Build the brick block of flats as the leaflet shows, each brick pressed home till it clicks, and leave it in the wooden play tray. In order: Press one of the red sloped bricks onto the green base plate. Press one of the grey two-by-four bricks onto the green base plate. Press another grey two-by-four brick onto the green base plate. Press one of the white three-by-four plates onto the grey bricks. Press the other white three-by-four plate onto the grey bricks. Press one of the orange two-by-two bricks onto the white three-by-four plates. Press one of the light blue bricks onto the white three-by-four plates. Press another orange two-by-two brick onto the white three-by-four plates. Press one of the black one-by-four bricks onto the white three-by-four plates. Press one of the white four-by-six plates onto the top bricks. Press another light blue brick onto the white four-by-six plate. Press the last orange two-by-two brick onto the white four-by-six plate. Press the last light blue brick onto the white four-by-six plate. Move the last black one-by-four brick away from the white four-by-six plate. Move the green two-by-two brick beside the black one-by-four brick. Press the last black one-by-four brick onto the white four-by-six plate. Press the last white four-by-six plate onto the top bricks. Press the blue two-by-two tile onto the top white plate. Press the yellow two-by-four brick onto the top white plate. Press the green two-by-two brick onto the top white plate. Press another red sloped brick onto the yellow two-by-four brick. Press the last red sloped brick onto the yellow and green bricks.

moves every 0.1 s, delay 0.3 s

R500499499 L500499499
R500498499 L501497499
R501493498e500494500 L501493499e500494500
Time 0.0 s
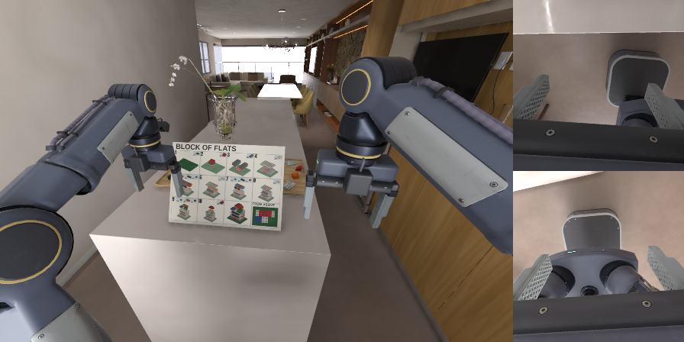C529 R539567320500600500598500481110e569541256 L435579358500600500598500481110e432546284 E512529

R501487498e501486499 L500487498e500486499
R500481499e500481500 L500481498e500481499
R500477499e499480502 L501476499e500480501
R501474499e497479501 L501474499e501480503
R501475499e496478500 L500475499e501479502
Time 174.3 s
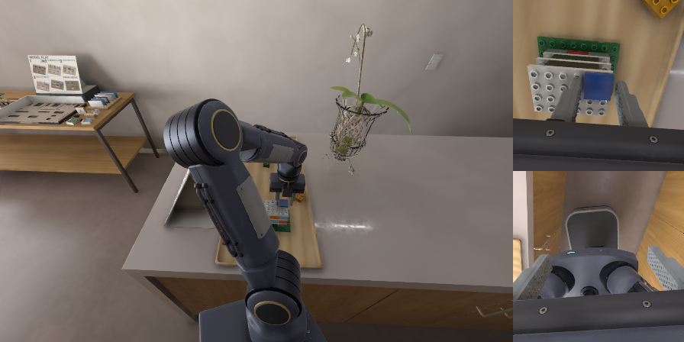C544 R602563235500600500525500403110e557536179 L524647358500600498600500494038e480544313 E576544

hold
hold
hold
L499499499500500500475
hold
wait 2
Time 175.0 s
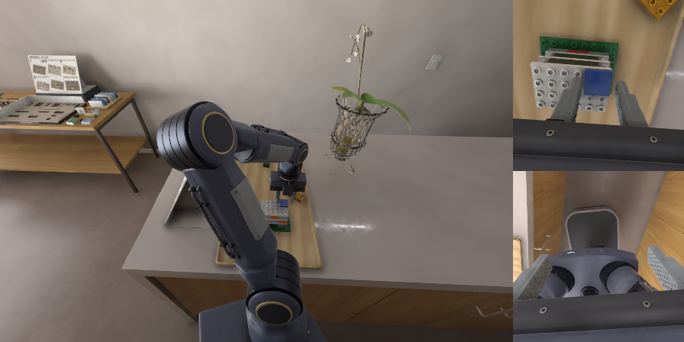C544 R602563235500600500525500403110e557536179 L524645358500600499600500494038e478544311 E576544

hold
hold
L499502499
L499505499
L500508499
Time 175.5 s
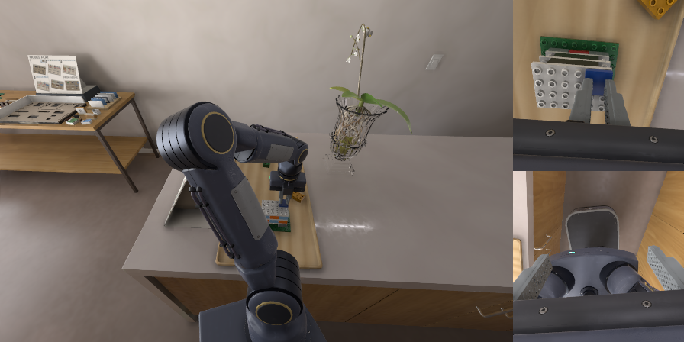C544 R602563235500600500525500403110e557536179 L524645358500600499600500494013e478544311 E576544

L500511499e508499504
L500510499e507500504
L500510499
hold
hold
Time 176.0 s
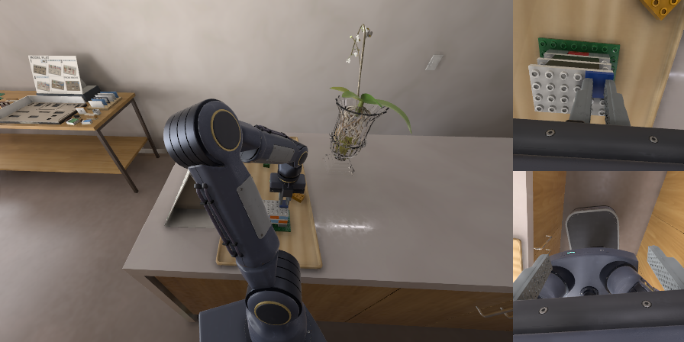C544 R602563235500600500525500403110e557536180 L524647359500600500600500494013e480544313 E576544

L499503499
L499496499
L500489499
L501484501500499500529
L506485509500491500500
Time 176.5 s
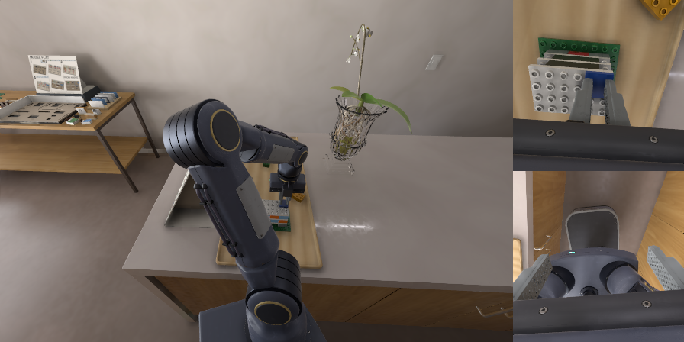C544 R602563235500600500525500403110e557536180 L524647359500600499600500494013e480544313 E576544

L513488517500483500500
L515496519500482500500
L513502517500484500500
L511503515500485500500e572486493
L511503516501484500500e577493493
